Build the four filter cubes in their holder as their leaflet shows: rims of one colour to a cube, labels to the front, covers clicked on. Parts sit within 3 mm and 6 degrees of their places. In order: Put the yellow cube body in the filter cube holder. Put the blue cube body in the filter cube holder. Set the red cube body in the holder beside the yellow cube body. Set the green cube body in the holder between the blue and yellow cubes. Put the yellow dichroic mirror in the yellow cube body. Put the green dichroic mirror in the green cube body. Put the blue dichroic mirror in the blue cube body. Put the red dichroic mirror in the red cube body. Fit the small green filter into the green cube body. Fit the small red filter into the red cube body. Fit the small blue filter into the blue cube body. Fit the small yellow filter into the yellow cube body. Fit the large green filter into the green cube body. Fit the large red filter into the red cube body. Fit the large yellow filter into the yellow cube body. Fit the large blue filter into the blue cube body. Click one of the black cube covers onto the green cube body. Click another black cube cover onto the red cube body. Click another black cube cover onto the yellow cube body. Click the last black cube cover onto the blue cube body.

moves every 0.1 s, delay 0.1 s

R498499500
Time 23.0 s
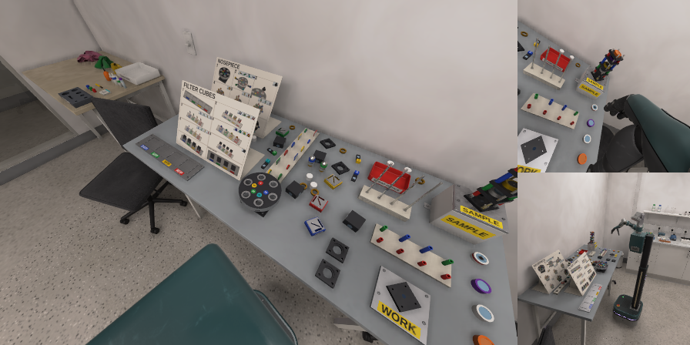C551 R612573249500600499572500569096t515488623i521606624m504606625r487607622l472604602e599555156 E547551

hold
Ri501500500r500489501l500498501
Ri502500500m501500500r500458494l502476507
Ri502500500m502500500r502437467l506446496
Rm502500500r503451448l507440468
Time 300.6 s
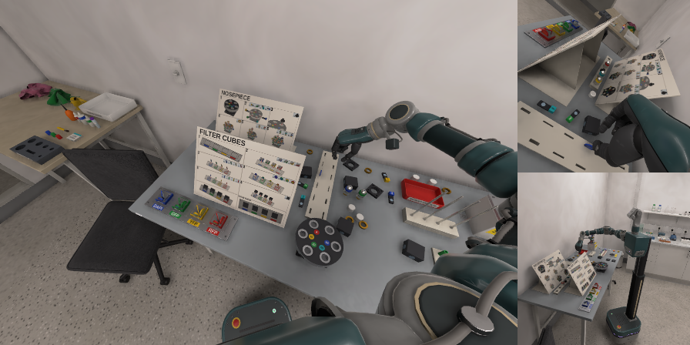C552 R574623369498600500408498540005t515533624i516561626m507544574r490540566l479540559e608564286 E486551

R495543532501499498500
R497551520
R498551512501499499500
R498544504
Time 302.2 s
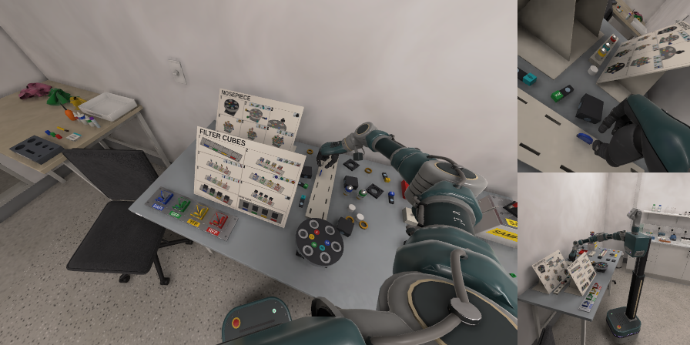C552 R573654382500600500408500538005t515533624i516561626m507544574r490540566l479540559e593579300 E486551

R499514498
R499512498
R499508498
R499504498e494501505
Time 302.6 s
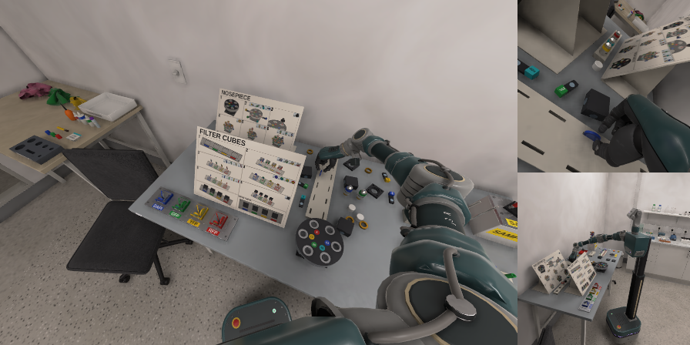C552 R573660382500600500408500538005t515533624i516561626m507544574r490540566l479540559e591582301 E486551

hold
hold
hold
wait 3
R498498497
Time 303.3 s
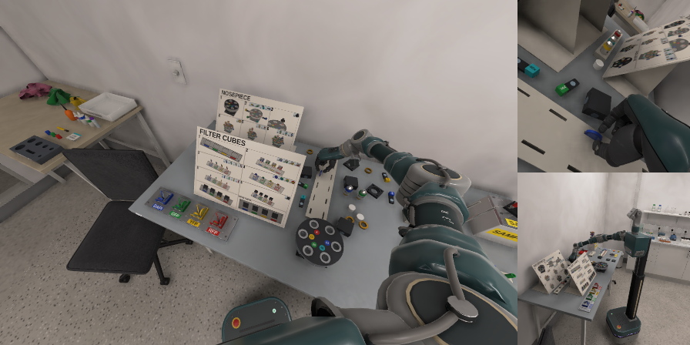C552 R573660382500600500408500538005t515533624i516561626m507544574r490540566l479540559e590581301 E486551

hold
hold
hold
Rt500503500i500497500
Rt500505500i501494500
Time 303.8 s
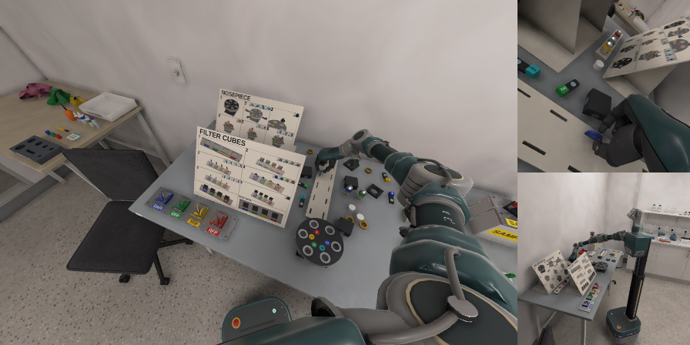C552 R573660382500600500408500538004t515533624i516560626m507544574r490540566l479540559e591581301 E486551

hold
Rt500505500i501494500
Rt500504500i501494500
Ri500496499
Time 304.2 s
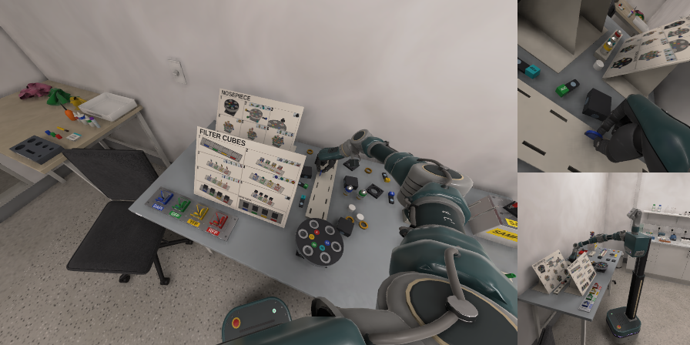C552 R572660382500600500408500538000t515538625i517555626m506544574r490540566l479540559e591581301 E486551

Rt500504499i500494498
Rt501509496i501492497m500500497r500500497l500500498
Rt501511496i501494497
Rt501511496i501495498m500500497r500500497l501500497
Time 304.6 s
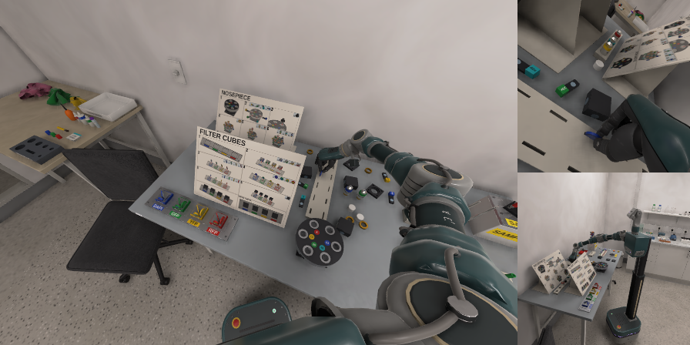C552 R572660382500600500408500538000t515537625i517551625m507544571r490540563l479540558e591581301 E486551

Rt501510497m500500497r500500497
Rm500500497l501501498
Rm500500497r500500497l500500498
hold
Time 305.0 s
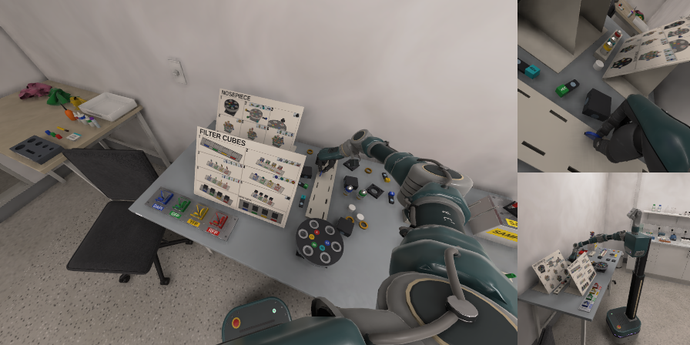C552 R572660382500600500408500538000t515537625i517551625m507544568r490540560l479540555e591581301 E486551

R500494498m500500497r500501497l500500498
R500485498
R500472498i501496498m500500497r500501498l500501498
R499459497
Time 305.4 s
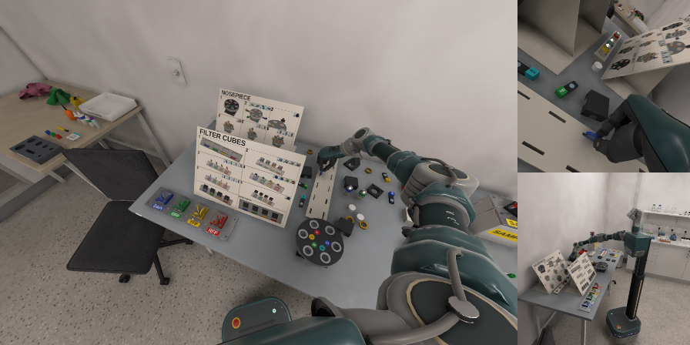C552 R573655382500600500408500538000t515537625i517551625m507544565r490541558l479540553e593578299 E486551

R499450492
R499446483i500496498m500501499r499501499l500501499
R500450471
R501459459
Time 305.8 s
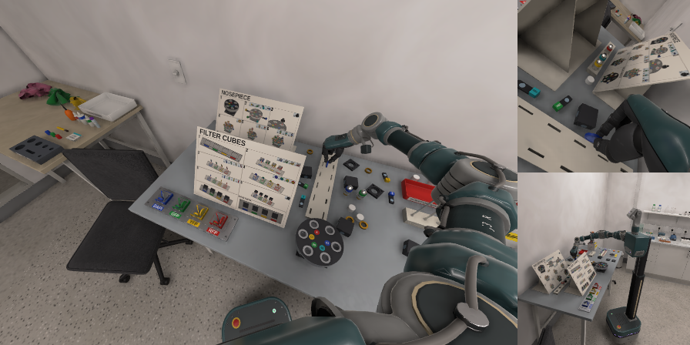C552 R573635376501600500408500538000t515537625i517551625m507545563r490542556l478542551e604568291 E486551

R501473449r500502499
R500485442500500500500
R498494440
R494498439
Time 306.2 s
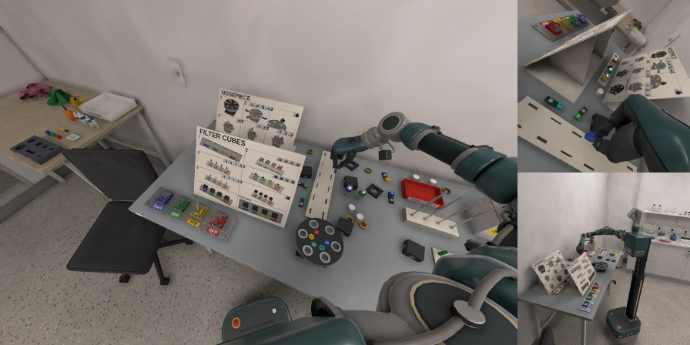C552 R573628355501600501408501538000t515537625i517551625m507545563r490543556l478542551e616559272 E486551

R487500441
R479500443
R470500448500499501500e507485471
R462500453t502511496
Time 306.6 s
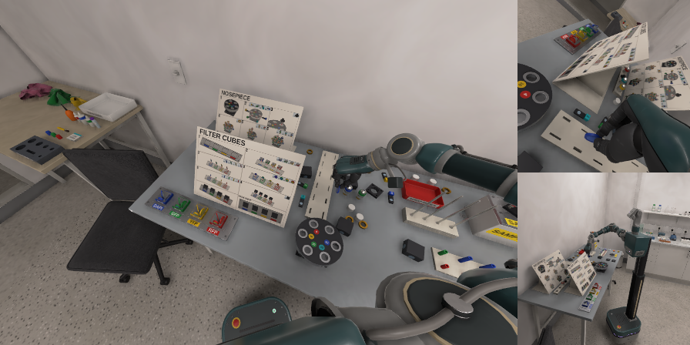C551 R565628332501600501408501538000t515537625i517551625m507545563r490543556l478542551e620550258 E486551

R454499461
R449500468
R444500477
R441500483
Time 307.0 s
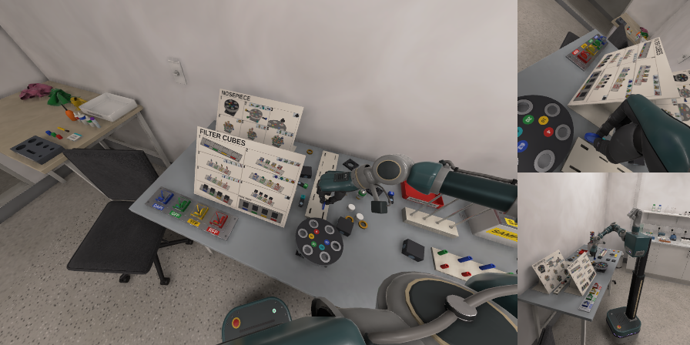C551 R546628319500600501407500538000t515537624i517551625m507545563r490543556l478542551e620550258 E486551

R439499489
R438499493
R438499497
R438499500
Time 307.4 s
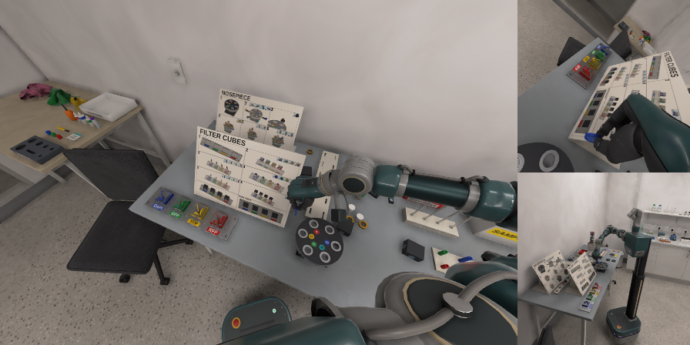C551 R523628316500600500407500537000t515537624i517551625m507545563r490543556l478542551e615561273 E486551

R438499503e469532552
R438499505
R439499507
R439499507
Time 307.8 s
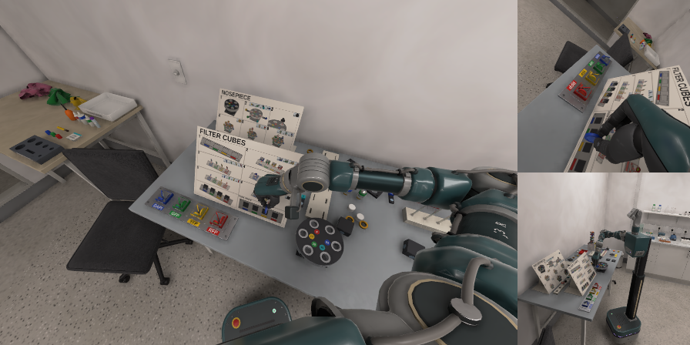C552 R499628318500600500407500537000t515537624i517551625m507545563r490543556l478542551e601573294 E486551

R440499509
R440499510
R440499511
R441499512
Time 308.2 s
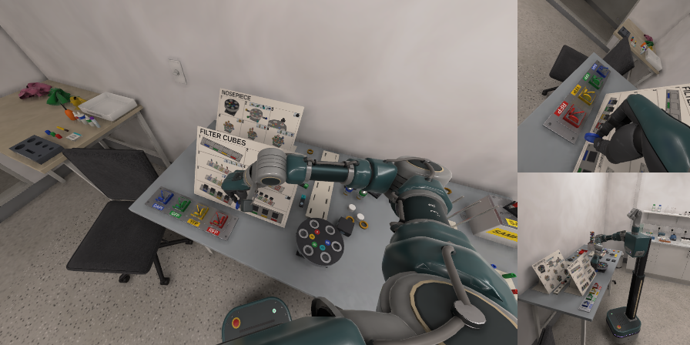C552 R475628323501600500407501537000t515537624i517551625m507545563r490543556l478542551e579582310 E486551

R441499513e445507524
R442499514e445503520
R442499515e444502516
R442499516t503511497i500497499e444502512
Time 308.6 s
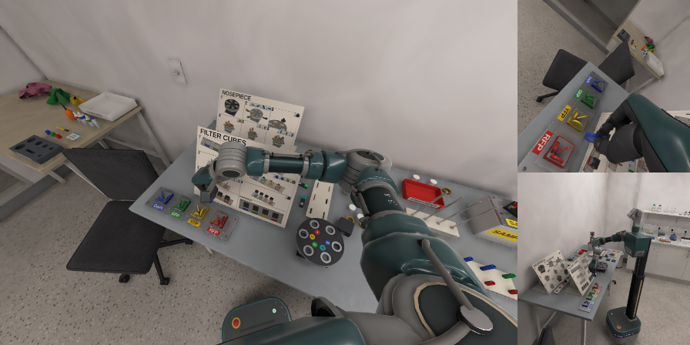C552 R452628329501600500407501537000t515537624i517551625m507545563r490543556l478542551e556585318 E486551

R442500517e444499509
R443499517
R443500518
R443501518
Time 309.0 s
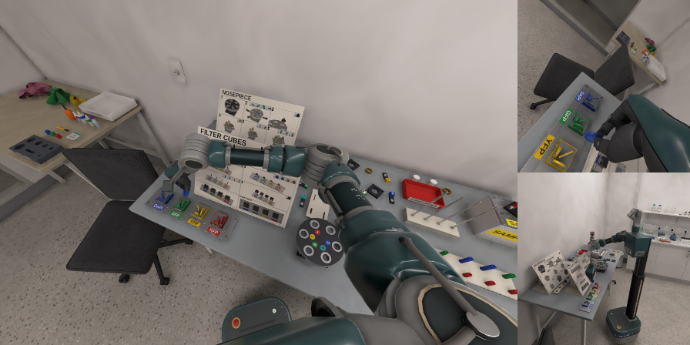C552 R430628336501600500407501537000t515538624i517552626m507545563r490543556l478542551e533584320 E486551

R445507518
R448515517e443498488
R455527514e449494487
R466539511e457493487
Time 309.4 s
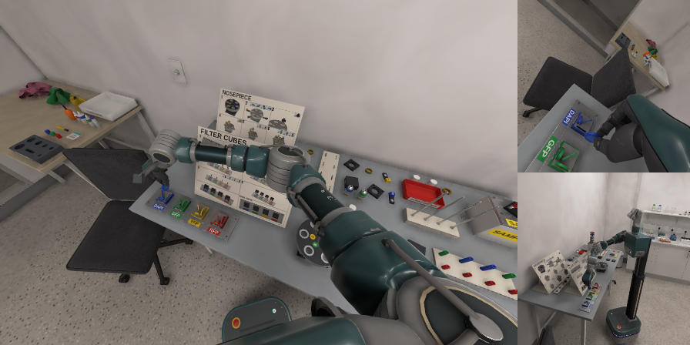C552 R409633343501600499407501537000t515538624i517552626m507545563r490543556l478542551e511582316 E486551

R479542508501500501500e468501486
R491538505
R498527501
hold
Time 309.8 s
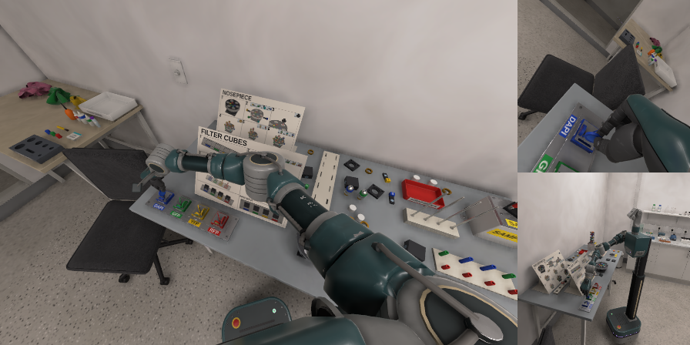C552 R403648346501600500407501537000t515538624i516552626m507545563r490543556l478542551e502584311 E486551

R501503499
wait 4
R501500499i501495498
R502500499
hold
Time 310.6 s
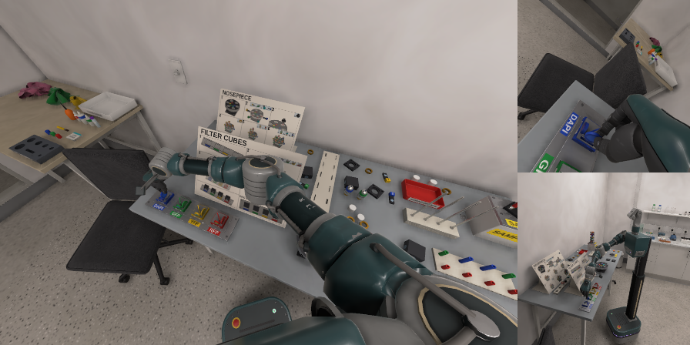C552 R403649346500600500407500537000t515538624i517552626m507545563r490543556l478542551e502585311 E486551

R501499499
hold
hold
R499503501500503501500
R499507503501506502500
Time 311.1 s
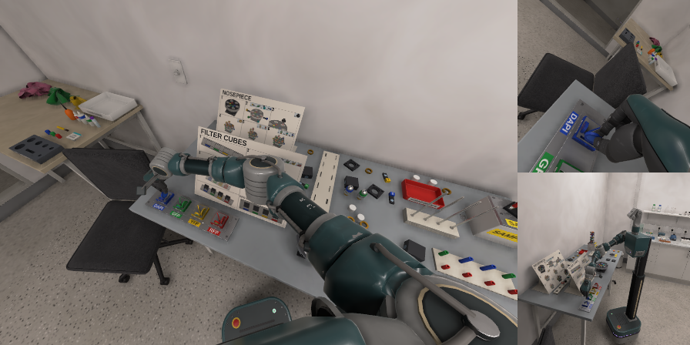C552 R403649346500600500407500537000t516538624i517552626m507545563r490543556l478542551e502585311 E486551

R500510502501506501500
R501510500
R501508499
R501506498
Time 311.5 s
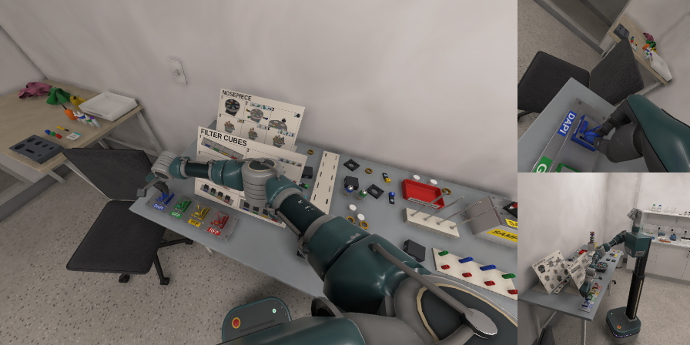C552 R403653347499600501410499543000t516538624i517552626m507545563r490543556l478542551e501587310 E486551

R500503499
R500502499
R501502499
hold
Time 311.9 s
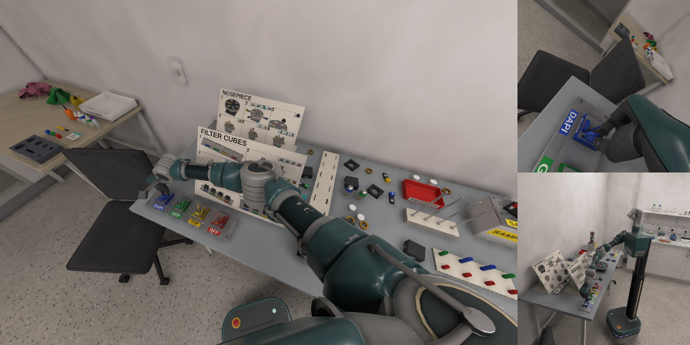C552 R403655348499600501410498543000t516538624i517552626m507545563r490543556l478542551e500587309 E486551

R501502499
hold
hold
hold
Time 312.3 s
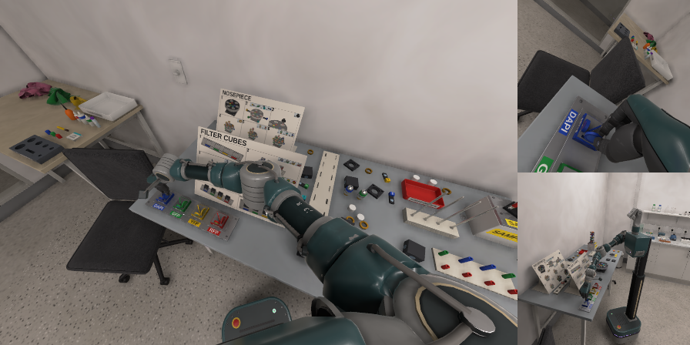C552 R403655348499600501410498543000t516538624i517551626m507545563r490543556l478542551e500588309 E486551

R501499498
R501495498
R501491498
R500489499
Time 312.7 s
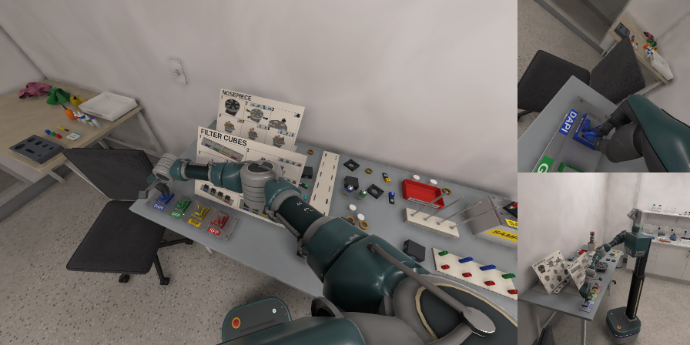C552 R403654347499600501410499543000t516538624i517552626m507545563r490543556l478542551e501587310 E486551

R500489499
R500491498
hold
R501498499
